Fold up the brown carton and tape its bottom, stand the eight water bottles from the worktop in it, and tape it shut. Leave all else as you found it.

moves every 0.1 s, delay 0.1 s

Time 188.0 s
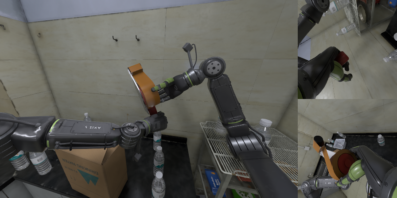C520 R503528344411531467484548586096t517485622i521607623m505602626r487594622l473592608e582567317 L511570364502522597400504502003t507488624i519472595m505467572r491470568l481471567e418536290 E487521

Lt496492499l502498494
Lt498491499m500498498
Lt502493500m500498498
Lt502498501i500501499m500498498l502499497
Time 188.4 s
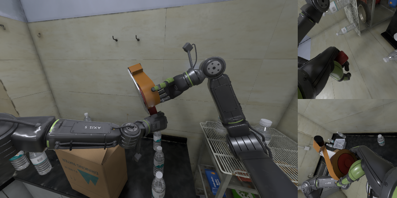C520 R503528344411531467484548586096t517485622i521607623m504602626r487594622l473592608e582567317 L511570364503523597400504502000t505481623i519473595m505465570r491469567l481470564e418536290 E487521

Lt501501501m500498498
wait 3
R499498498500500500500
hold
hold
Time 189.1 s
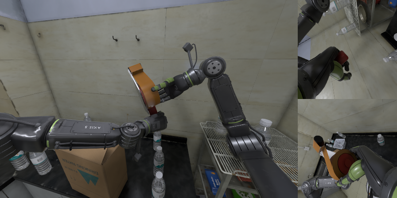C520 R503528344411530467485548586096t517485622i521607623m504602626r487594622l473592608e582567317 L511570364502523597400504502000t505483624i519473595m505464570r491469566l481469564e418536290 E487521

hold
Rt497521504i500478505m500484500r501497500l499502499
Rt499503501i500496501m500497500r500499500l500501500
Rt500499500i500501499m500502500r500502500l500502499
Rt500498499i500503498m500504499r500504500l500504498
Rt501496498i501508495m500508496r500508500l500510496
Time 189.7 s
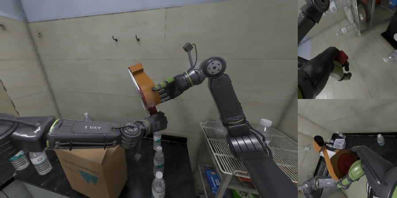C520 R503528344411531467484548586096t516481620i521609622m504604626r487597622l473593607e582567317 L511570364503522597400504502000t505483624i519473595m505464569r492469566l481469564e418536290 E487521

Rt500489493i500516489m500519489r501523491l499527481
Rt499484487i500514490m500516490r500525488l499523483
R499500498t496490491i500507495m500511492
R499500498t497499498m500504497l499504496
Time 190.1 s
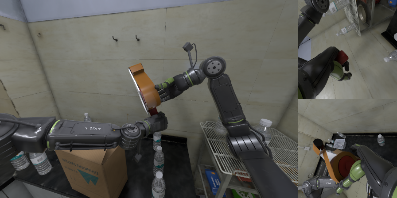C520 R503528344411531467484548586096t515465609i521624611m504623615r487622611l471619590e582567317 L511570363502521598400503502000t505483624i519473595m505464569r492469566l481469564e418536290 E487521

Rt500502502l500501500 Lr499499498
Rt501502502 Lr499498497
Rt501502501l500501500
hold
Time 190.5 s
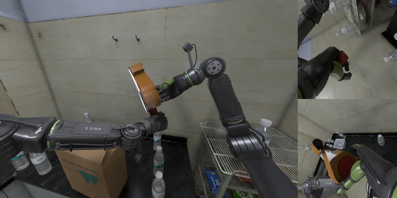C520 R503528344411531467484548586096t515469612i521624612m504624614r487624610l471620589e582567317 L511569363502521598400503502000t505483624i519473595m505464569r491468565l481469563e418536290 E487521

Lr499499498
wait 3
R499499499501500500500
R501499499
R505497501
R510495502
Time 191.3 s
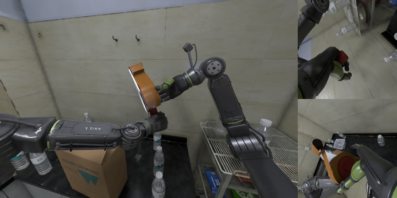C520 R504528344411531467484547587096t515469612i521624612m504624614r487624610l471619590e583567316 L511569364502521598400503502000t505483624i519473595m505464569r491468565l481469563e418536290 E487521

R516493504
R520493505
R520492506
R518493505
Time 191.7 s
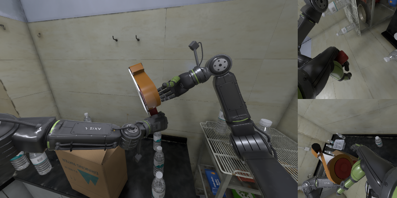C520 R511526347411531467484547587096t515469612i521624612m504624614r487624610l471619590e586565315 L511569364502521598400503502000t505483624i519473595m505464569r491468565l481469563e418536290 E487521

R512494503
R507496501
hold
hold
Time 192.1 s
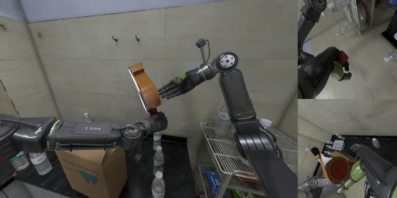C520 R516524349411531467484547587096t515469612i521624612m504624614r487624610l471619590e587564315 L511569364502521598400503502000t505483624i519473595m505464569r491468565l481469563e418536290 E487521

hold
Lt495500498i500498497m500497495r499497495l500498496
Lt496495498
Lt498495499m501498494r499498494
Lt501496500m501498494r499498493
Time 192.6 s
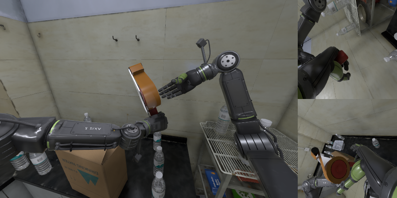C520 R516524349411531467484547587096t515469612i521624612m504624614r487624610l471619590e587564315 L511569364502521598400503502000t502480622i519470592m506463568r491467564l481468562e418536290 E487521

Lt501499500m501498493
Lm500498494r499498493
Lm499497494
hold
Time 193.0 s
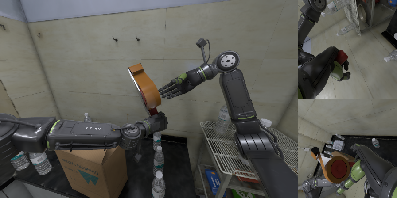C520 R516524349411531467484547587096t515469612i521624612m504624614r487624610l471619590e587564315 L511569364502521598400503502000t503479622i519470592m505463566r491468563l480468562e418536290 E487521

hold
L495492502502499502500
L489484506506498503500
L480473511510497505500
L474463515514496507500
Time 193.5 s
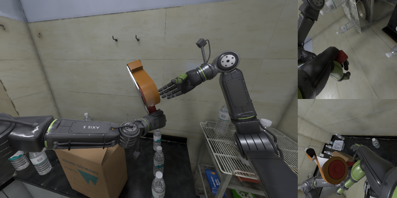C520 R516524349411531467484547587096t515469612i521624612m504624614r487624610l471619590e587564315 L506563367499511599400499499000t503479622i519470592m505463566r491468563l480468562e416535289 E487521

L469457518516495508500
L468457518517494508500e490490491
L466456517518494509500e490491491
L465456515519494509500e489492490
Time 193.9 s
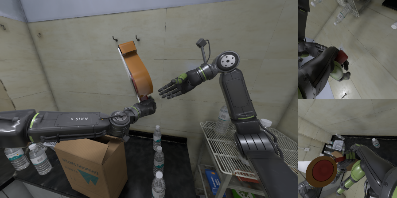C520 R516524349411531467484547587096t515469612i521624612m504624614r487624610l471619590e587564315 L493544375491483598401489489000t503479622i519470592m505463566r491468563l480468561e410531285 E487521

L463457512518493510500e489493490
L462457509518493510500e488495490
L462456507518493511500e488495490
L462457505517492512500e489496490
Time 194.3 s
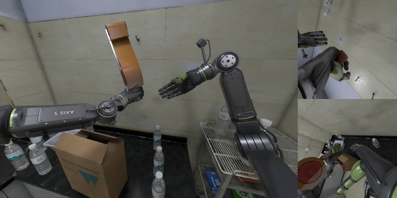C520 R517524349411531467484547587096t515469612i521624612m504624614r487624610l471619590e587564315 L477524380487453587406479474000t503479622i519470592m505463566r491468563l480468561e404529280 E487521

L461458502517491512500e489496490
L462460499517491512500e489497490
L462460497517491513500e488497489
L462461495516491513500e489498490
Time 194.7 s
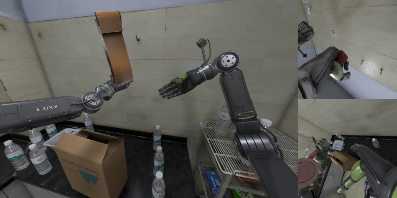C520 R517524349411531467484547587096t515469612i521624612m504624614r487624610l471619590e587564315 L461506380488428568416472455000t503480622i519470592m505463566r491468563l480468561e399529276 E487521

L463463493516490513500e489498489
L464466491515490513500e489499489
L465468489514489513500e489499489
L466469487514489514500e490499489
